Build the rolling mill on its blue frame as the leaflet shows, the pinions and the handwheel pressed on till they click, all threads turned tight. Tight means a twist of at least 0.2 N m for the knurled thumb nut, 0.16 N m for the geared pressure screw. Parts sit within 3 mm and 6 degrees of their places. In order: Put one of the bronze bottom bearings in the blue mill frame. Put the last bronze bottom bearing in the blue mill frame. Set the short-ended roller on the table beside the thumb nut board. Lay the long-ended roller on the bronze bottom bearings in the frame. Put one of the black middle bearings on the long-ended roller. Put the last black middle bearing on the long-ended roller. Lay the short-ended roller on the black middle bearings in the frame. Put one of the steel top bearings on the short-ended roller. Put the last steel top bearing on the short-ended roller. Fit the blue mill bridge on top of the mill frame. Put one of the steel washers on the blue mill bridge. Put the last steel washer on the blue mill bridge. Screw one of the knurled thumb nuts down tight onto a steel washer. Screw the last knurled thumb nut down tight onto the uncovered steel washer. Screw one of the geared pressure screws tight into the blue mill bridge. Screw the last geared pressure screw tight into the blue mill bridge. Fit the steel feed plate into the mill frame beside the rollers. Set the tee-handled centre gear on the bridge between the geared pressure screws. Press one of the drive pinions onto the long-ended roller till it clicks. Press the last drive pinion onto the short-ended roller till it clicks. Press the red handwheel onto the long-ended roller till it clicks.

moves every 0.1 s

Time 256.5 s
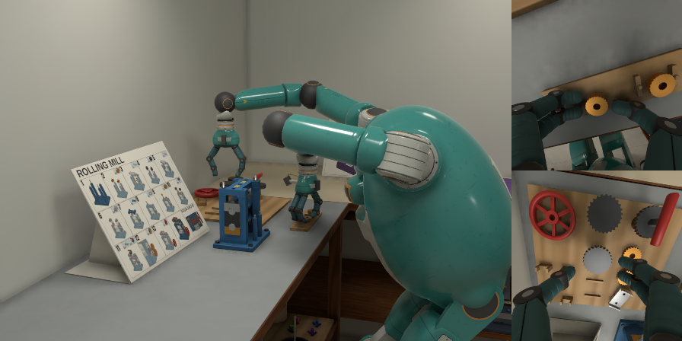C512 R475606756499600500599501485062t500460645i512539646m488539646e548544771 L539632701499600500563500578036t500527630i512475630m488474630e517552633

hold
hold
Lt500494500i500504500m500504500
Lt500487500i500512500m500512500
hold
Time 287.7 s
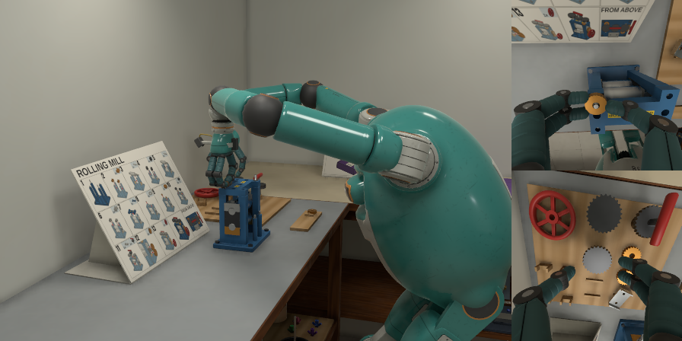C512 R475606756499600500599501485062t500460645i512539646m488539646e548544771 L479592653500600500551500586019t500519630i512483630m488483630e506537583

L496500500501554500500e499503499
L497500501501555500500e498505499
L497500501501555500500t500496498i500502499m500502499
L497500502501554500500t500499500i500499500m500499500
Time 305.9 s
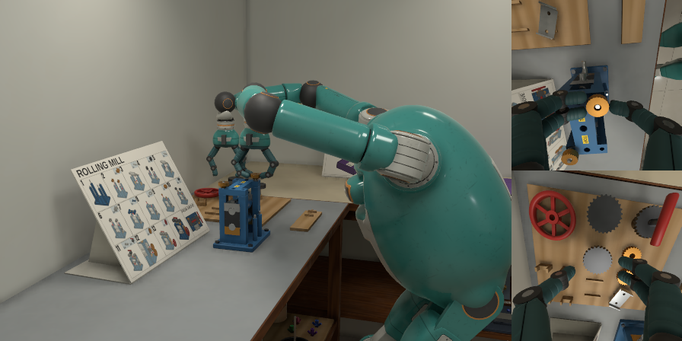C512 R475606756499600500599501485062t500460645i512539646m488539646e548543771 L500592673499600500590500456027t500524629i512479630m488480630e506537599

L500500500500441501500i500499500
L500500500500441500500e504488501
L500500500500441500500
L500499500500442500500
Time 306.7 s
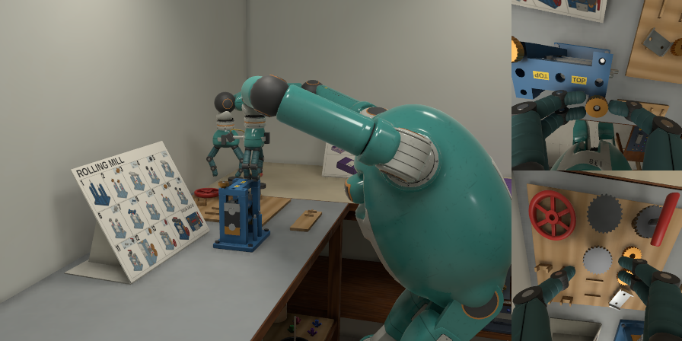C512 R475606756499600500599501485062t500460645i512539646m488539646e548543771 L500592673499600500525501597027t500523629i512478630m488479630e510527600

L500500500500441500500m500499500
L500500500500441501500e508485503
L500500500500442501500
L500499500500442500500i500500501
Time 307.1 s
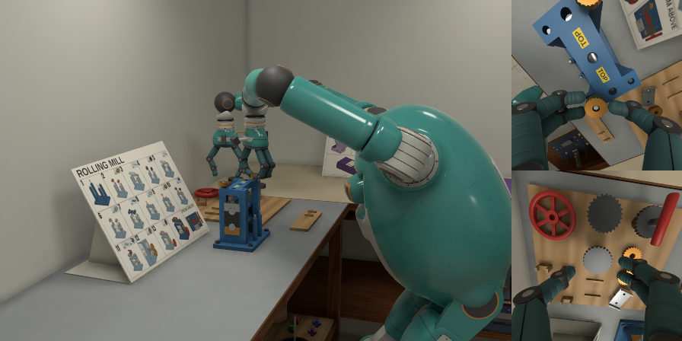C512 R475606756499600500599501485062t500460645i512539646m488539646e548543771 L500592673499600500432499573028t500523629i512478630m488478630e513521601

L500500500500442500500e510485504
L500500500500442500500
L500500500500442500500
L500500500500442501500
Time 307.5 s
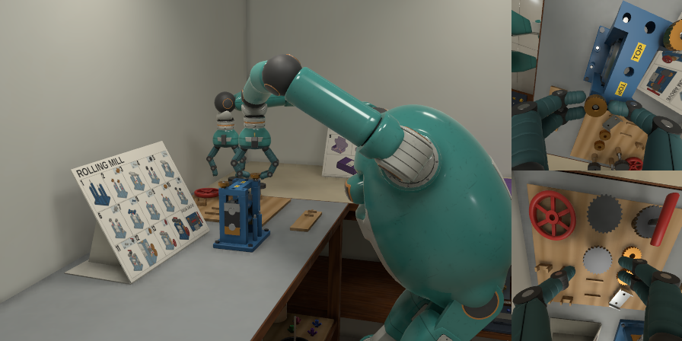C512 R475606756499600500599501485062t500460645i512539646m488539646e548543771 L499592673499600500400499494028t500523629i512478631m488478630e517515603

L500500500500441501500
L500500500500441500500
L500500500500442500500t500496501i500504500m500504501e515485509
L500500500500442500500t500495501i500505500
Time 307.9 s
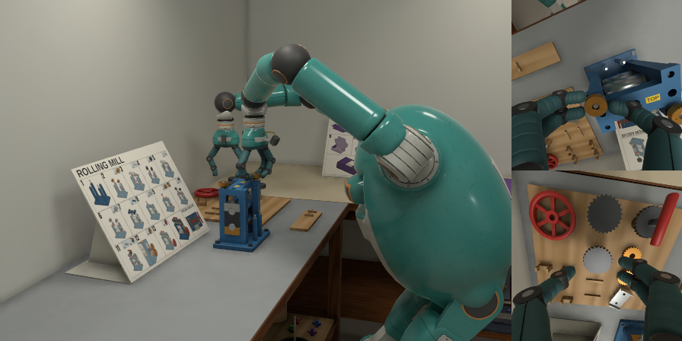C512 R475606756499600500599501485062t500460645i512539646m488539646e548543771 L499592673499600500442499419027t500523629i512479631m488478630e523509607

L500499500500446500500m500505500
L500499500500466500500t500501499i500501499m500500499
Lt500494496i500506497m500505497
Lt500488492i500511494m500509495
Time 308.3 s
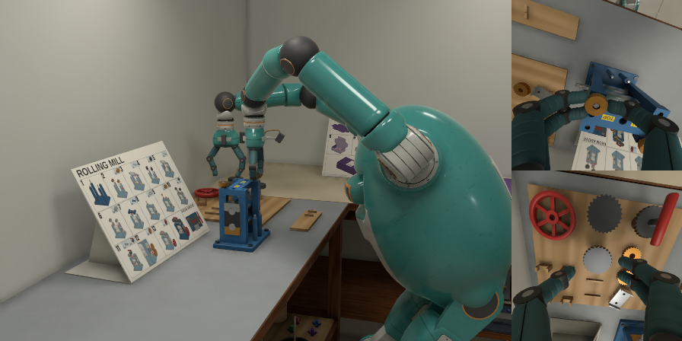C512 R475606756499600500599501485062t500460645i512539646m488539646e548543771 L500592673499600500490500400022t500521630i512481631m488482630e526506610

L500500500t500485491i500513493m500511494
L500499500500504500500t500487493i500511495m500508497
L500499501500524500500i500512495
L501499501500545500500t500489495i500511496m500506498
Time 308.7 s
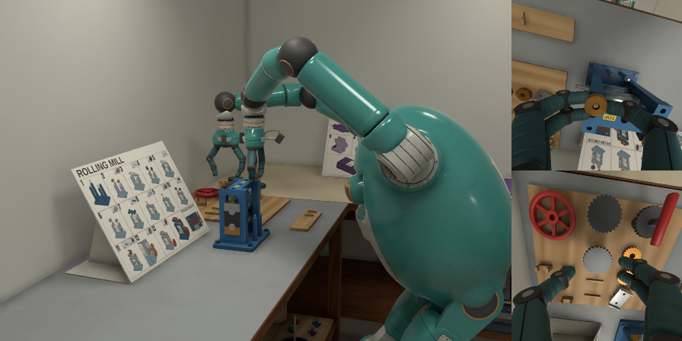C512 R475606756499600500599501485062t500460645i512539646m488539646e548543771 L499592673499600499475499403017t500518629i512482630m488485629e525507609

L501499500500555500500t500490495i500510496m500505498
L501500500500557500500t500491495i500508496m500504498
L501500500500557500500t500493496i500508496m500504498
L501499499500556500500t500494497i500507497m500503499e489512493
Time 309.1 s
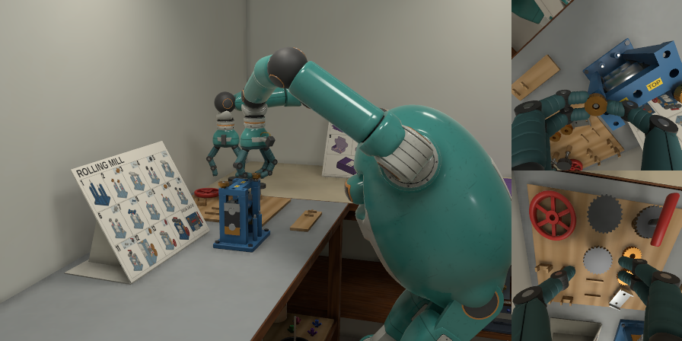C512 R475606756499600500599501485062t500460645i512539646m488539646e548543771 L499592674499600500416499445018t500519629i512482631m488485629e519513604

L500500499500556500500i500506497m500502499
L500500499500557500500t500495497
L500500499500557500500m500502499
L500500499499557500500e493511496
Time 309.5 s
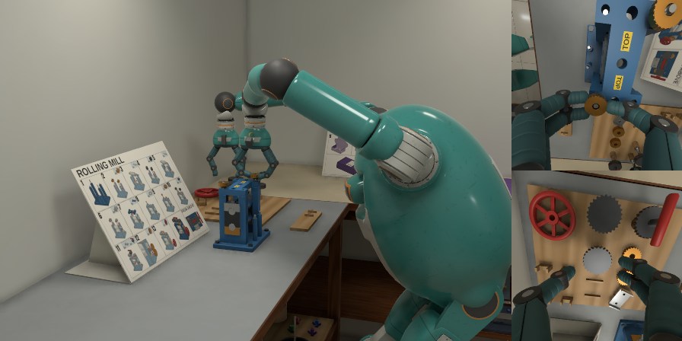C512 R475606756499600500599501485062t500460645i512539646m488539646e548543771 L500592674499600500407499538019t500519629i512482631m488484629e514519602

L499500499499557500500t500495498
L499500499500557500500
L499499498500556499500
L498500499500556500500
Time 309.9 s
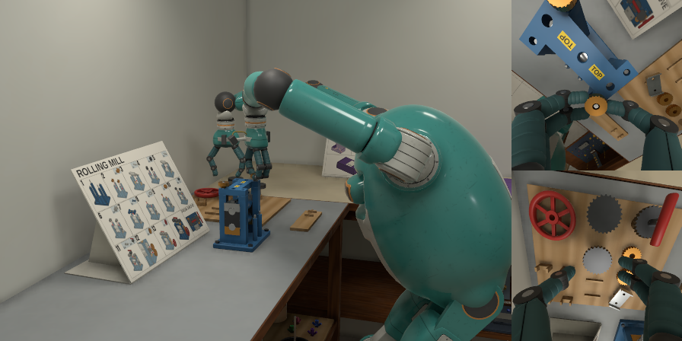C512 R475606756499600500599501485062t500460645i512539646m488539646e548543771 L500592674499600500468500595019t500520630i512482631m488484630e511525600

L498500499500556500500e495510497
L498499499500557500500
L498500499500557500500
L498500500500556500500
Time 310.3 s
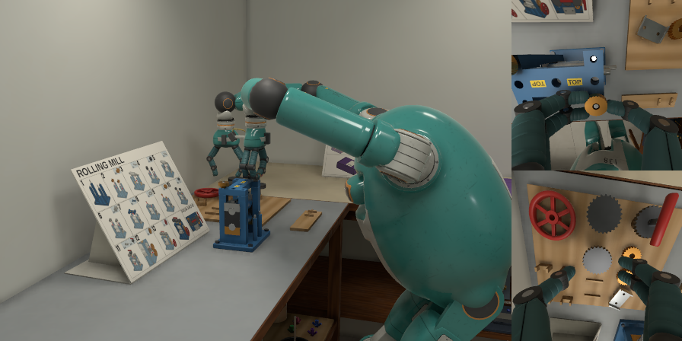C512 R475606756499600500599501485062t500460645i512539646m488539646e548543771 L500592673499600500551501586019t500519630i512482631m488484630e509530599

L498499500500556500500e496510499
L498499500500557499500
L498499501500557500500
L498500501500556500500e498506500
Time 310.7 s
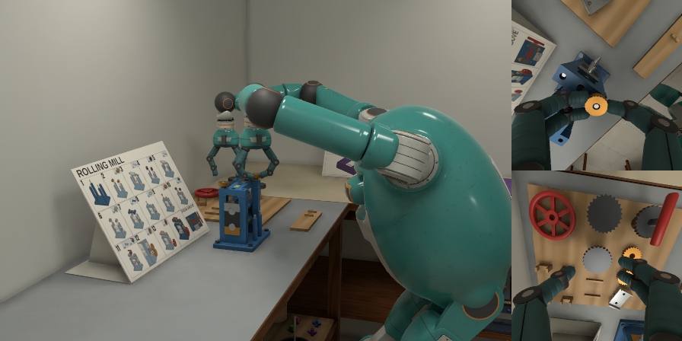C512 R475606756499600500599501485062t500460645i512539646m488539646e548544771 L500592673499600500598501517019t500520630i512483631m488484630e507535599

L498499501500557500500
L499499502500557500500t500495497i500504498
L499500502500556500500t500498499i500501500m500501500
L499499502500553500500t500501500i500499500m500499500
